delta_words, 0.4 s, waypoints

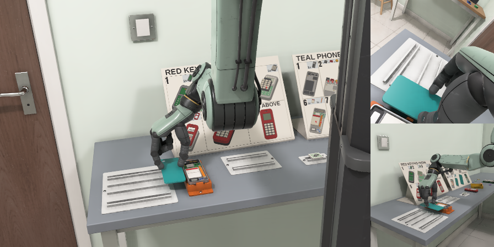R -74 494 954, -1 99 -11, -98 -3 -18, 23, tips 19 26 148, 20 83 150, 8 54 76, -14 52 68. Base. Camera 1350, -2 37 93, 100 6 0

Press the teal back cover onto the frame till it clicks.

R right 56 up 1 away 4 tipnear 1 tipright 1 close 15t501517496i502484495m500499501r500500500 B500500500
